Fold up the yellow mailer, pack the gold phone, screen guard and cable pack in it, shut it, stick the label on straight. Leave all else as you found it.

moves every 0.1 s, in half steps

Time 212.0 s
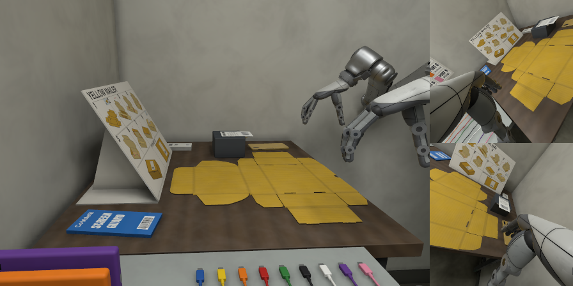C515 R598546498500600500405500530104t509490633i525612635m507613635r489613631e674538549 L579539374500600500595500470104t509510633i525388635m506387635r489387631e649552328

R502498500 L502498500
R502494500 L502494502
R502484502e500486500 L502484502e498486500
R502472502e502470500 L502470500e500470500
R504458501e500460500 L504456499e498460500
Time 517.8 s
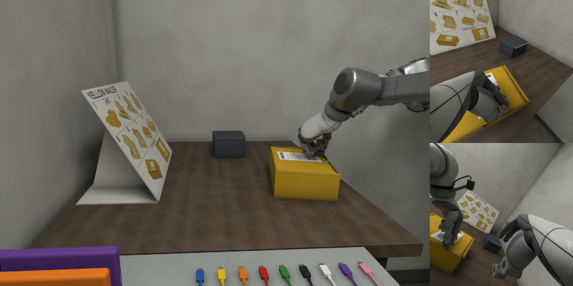C515 R605530476444582511419443515060t512513634i525589635m507589635r489544571e706526535 L579558449539581543592470473000t517456634i526445635m506448633r489455565e620495340

L507466493e490478488
hold
L502494500
Lm501500500
hold
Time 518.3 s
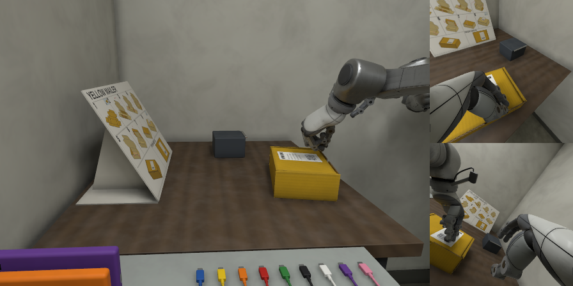C515 R605530476444582511419443515060t512513634i525589635m507589635r489544571e706526535 L579554448539581543592470473000t517456634i526445635m506446634r489455565e619492338

Lm501501500
Lm500501500
L500500498
hold
L502498498
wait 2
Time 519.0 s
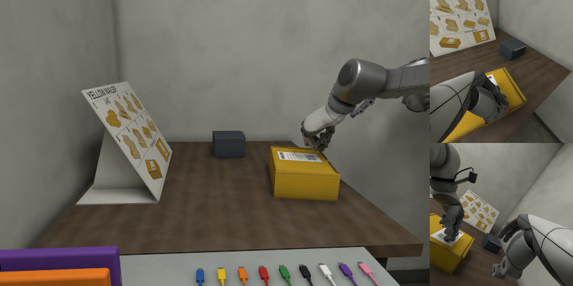C515 R605530476444582511419443515060t512513634i525589635m507589635r489544571e706526535 L579554447539581543592470473000t517456634i526445635m506447634r489455565e619492337

L487500472500494500500
L470502449500490500500
L473510454
L485518472t501497499
L494522489500498500500
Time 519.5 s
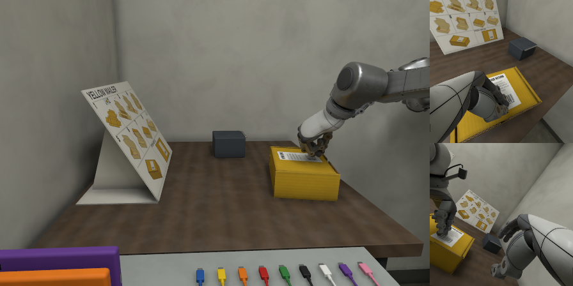C515 R605530476444582511419443515060t512513634i525589635m507589635r489544571e706526535 L574556439538581545593470477000t517456634i526445635m506447634r489455565e620491333

L498520498
L502512502
L504504499
L500490500
L494478501
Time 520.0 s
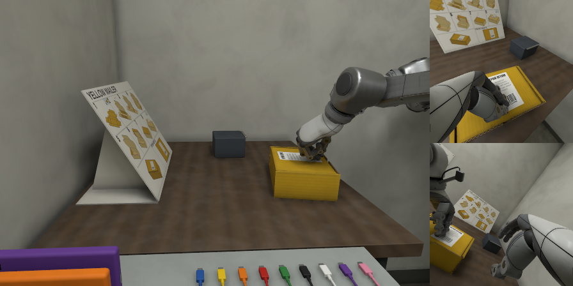C515 R605530476444582511419443515060t512513634i525589635m507589635r489544571e706526535 L573558439537581545593470478000t517456634i526445635m506448634r489455565e621492333

L480482504
L472498505
L480512504e487494519
L492518501
L500512500t501496499
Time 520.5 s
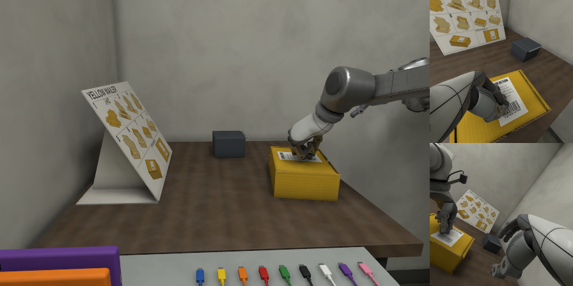C515 R605530476444582511419443515060t512513634i525589635m507589635r489544571e706527535 L567558440537581545593470478000t517456634i526445635m506449633r489455565e618490336

L504504497
L503482493
L502464491
L501468494
hold
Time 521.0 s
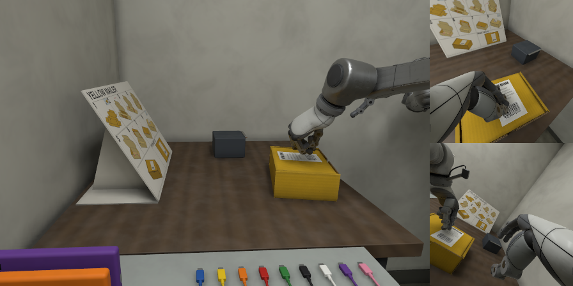C515 R605530476444582511419443515060t512513634i525589635m507589635r489544571e706527535 L567553438537581545593470478000t518455634i526445635m506447634r489455565e618488334

hold
hold
L500482490t500497499
L500466478t499506501i501494501m501491502r500500502
L500458467498500500500t496521502i502479502m501477502r500501504
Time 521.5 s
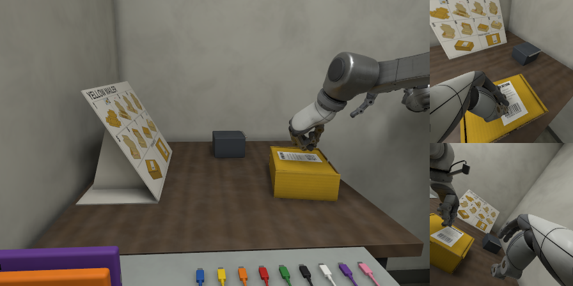C515 R605530476444582511419443515060t512513634i525589635m507589635r489544571e706527535 L567550436537581545593470478000t517456634i526444636m507446635r489455565e618486331

L501456463t495531501i502467501m501467501r500501506
L502456457496502501500t496526499i499478499m499475499
L505458452492502501500i498485498m499485499e499456464
L509460450492500501500e501454463
L511464447490500500500
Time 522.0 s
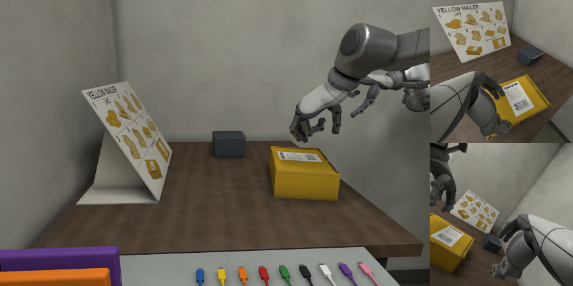C515 R605530476444582511419443515060t512513634i525589635m507589635r489544571e706526535 L568538424536584541593470480059t512487634i526413635m507412635r489456571e618475321

L515468446490500500500t500500501
L515470446488500500500t500499500
L515472446488502500500t500499500
L515472446488502502500
L515472448486500503500
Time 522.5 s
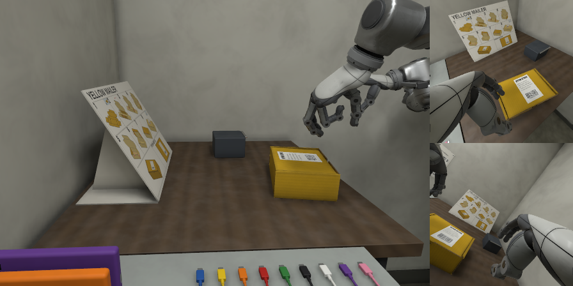C515 R605530476444582511419443515060t512513634i525589635m507589635r489544571e706526535 L571531409535588532594469483059t512487634i526411635m507411635r489456571e622466310

L515474450488500500500
L514478457490500500500
L512482465492502499500
L507486474492502499500
L507488480494500501500
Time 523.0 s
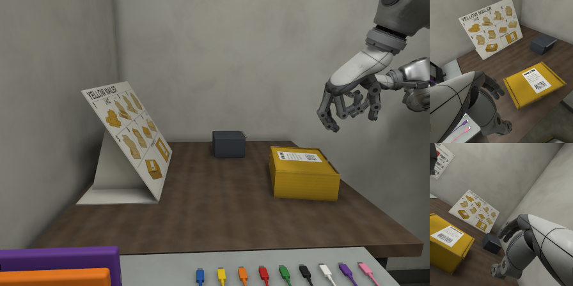C515 R605530476444582511419443515060t512513634i525589635m507589635r489544571e706526535 L574526398534591524594469485059t512487634i526411635m507411635r489456571e625459304

L506492489
hold
hold
hold
hold
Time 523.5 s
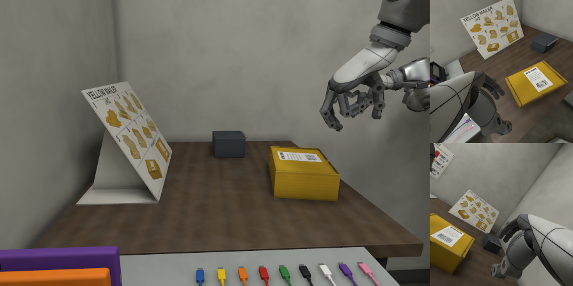C515 R605530476444582511419443515060t512513634i525589635m507589635r489544571e706526535 L575525396534591523594469486059t512487634i526411635m507411635r489456571e626458303

hold
L502498502
hold
L502498502
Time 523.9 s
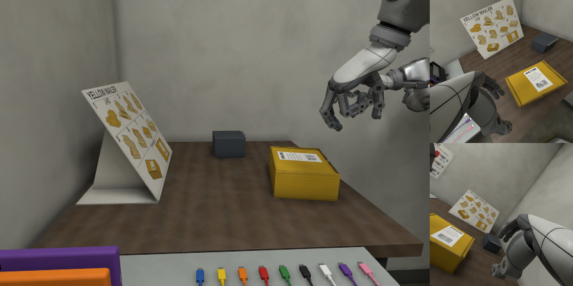C515 R605530476444582511419443515060t512513634i525589635m507589635r489544571e706526535 L575525396534591523594469486059t512487634i526411635m507411635r489456571e626458303

hold
hold
hold
hold
hold
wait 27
done
